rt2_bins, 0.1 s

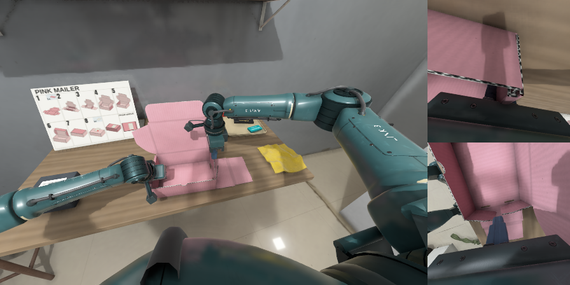R 482 -116 111, 1 1 -100, 100 -7 1, 0. L 504 119 25, 51 -4 -86, 7 100 0, 9. Base. Head -14 41. Camera 109 -21 515, 73 -18 -66, -25 -97 0

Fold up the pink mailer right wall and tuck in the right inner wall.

0 128 119 128 127 128 151 246 128 128 123 128 128 128 234 128 128 128 128 128
